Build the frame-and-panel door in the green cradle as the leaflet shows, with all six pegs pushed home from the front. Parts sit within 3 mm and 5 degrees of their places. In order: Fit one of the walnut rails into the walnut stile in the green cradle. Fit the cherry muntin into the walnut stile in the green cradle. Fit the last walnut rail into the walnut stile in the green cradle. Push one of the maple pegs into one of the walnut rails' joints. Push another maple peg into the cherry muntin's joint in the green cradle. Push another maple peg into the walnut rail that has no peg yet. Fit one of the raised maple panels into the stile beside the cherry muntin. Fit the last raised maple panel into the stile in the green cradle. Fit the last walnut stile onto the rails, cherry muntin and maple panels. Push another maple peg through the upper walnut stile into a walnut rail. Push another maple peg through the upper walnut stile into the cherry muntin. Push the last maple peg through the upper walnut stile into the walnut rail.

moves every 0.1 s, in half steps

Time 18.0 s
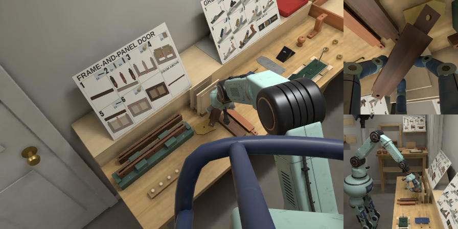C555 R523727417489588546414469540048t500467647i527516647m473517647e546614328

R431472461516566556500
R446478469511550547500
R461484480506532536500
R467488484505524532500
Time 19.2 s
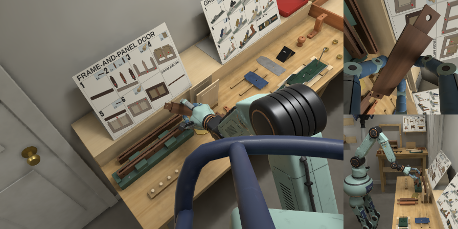C555 R494711402451544575543437565048t500467647i527516647m473517647e540607318

R473480487492514583500
R478484489492510583500
R481488491491508581500
R486496494493506571500
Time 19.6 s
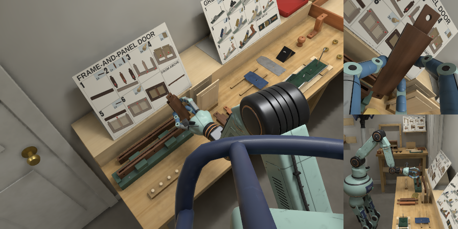C555 R488707400439515578575479563048t500467647i527516647m473517647e538614326

R490506494496504559500
R495516497497502542500
R498524499498500523500
R500522500
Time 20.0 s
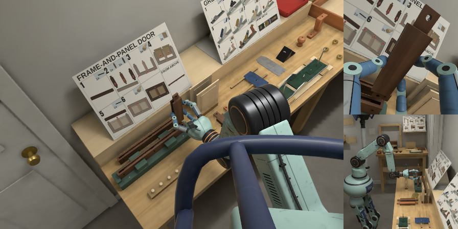C555 R487710399438501578578501562048t500467647i527516647m473517647e534625333

hold
R501502502502500499500
hold
hold
R502502499
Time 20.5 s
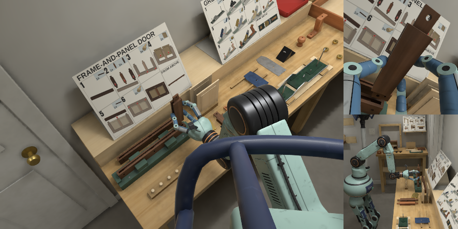C555 R487711399438500578578500562048t500467647i527516647m473517647e534626335

R504506499500502500500
R506510500
R506510500501502502500
R506510500
